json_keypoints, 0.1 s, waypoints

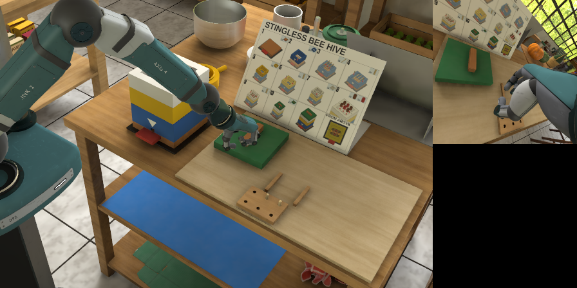R 390 520 128, -2 2 -100, 59 81 1, 11, tips 17 27 106, 18 63 107, 7 43 74. Base. Camera 904 -393 1053, -41 63 -66, 82 57 4
{"arm": {"points": [391.8, 517.3, 247.5, 380.9, 507.5, 127.4, 399.0, 532.5, 127.7], "thumb": [17.1, 27.3, 106.2], "index": [17.9, 62.8, 107.2], "middle": [6.5, 43.5, 73.8]}, "base": [0.0, 0.0, 0.000]}

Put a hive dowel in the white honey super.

{"arm": {"points": [471.5, 500.1, 199.1, 462.2, 490.1, 79.0, 479.8, 511.8, 79.1], "thumb": [17.3, 30.1, 106.1], "index": [18.3, 61.7, 106.6], "middle": [6.5, 43.6, 72.5]}, "base": [-0.4, 0.0, 0.000]}
